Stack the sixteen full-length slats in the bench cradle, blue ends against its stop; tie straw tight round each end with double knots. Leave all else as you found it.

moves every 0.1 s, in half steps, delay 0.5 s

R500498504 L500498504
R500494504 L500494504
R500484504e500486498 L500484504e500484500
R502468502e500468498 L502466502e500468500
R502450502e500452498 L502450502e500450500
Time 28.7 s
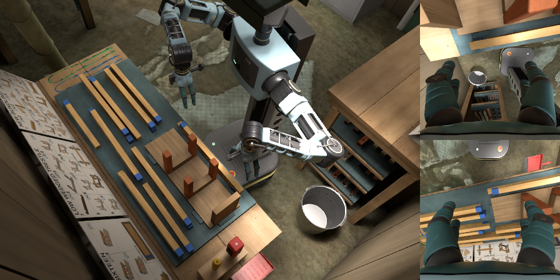C562 R485792462500600500547500412112t519434631i519566631m481566631r481434631e472749536 L547812393500600500453500588112t519566631i519434631m481434631r481566631e619782392

R502436504e502442498 L502434502e498440498
R500432504e502440498 L500432504e496438498
R500434504e502440498 L500432504e496438498
R500436502e502440498 L500436504e498440498
R500440502e502442498 L500440502e500440500
R502442504e500444498 L500442502e500442500
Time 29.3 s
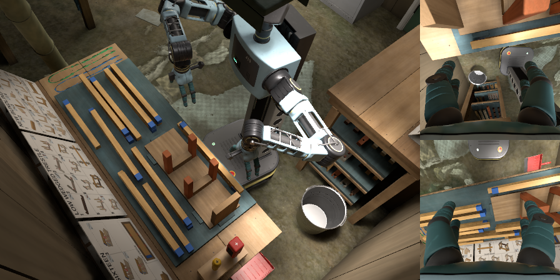C562 R485788462500600500547500412112t519434631i519566631m481566631r481434631e472745536 L547808393500600500453500588112t519566631i519434631m481434631r481566631e619778391

R502442504e500444498 L500442502e500442500
R500442504e500444500 L500440504e498442500
R500446504e500446500 L502444504e500444500
R500458504e498450500 L502456504e502448502
hold
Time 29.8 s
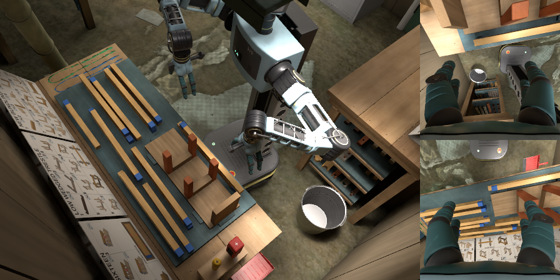C562 R485775462500600500547500412112t519434631i519566631m481566631r481434631e473733536 L547795393500600500453500588112t519566631i519434631m481434631r481566631e618766391

hold
hold
hold
hold
hold
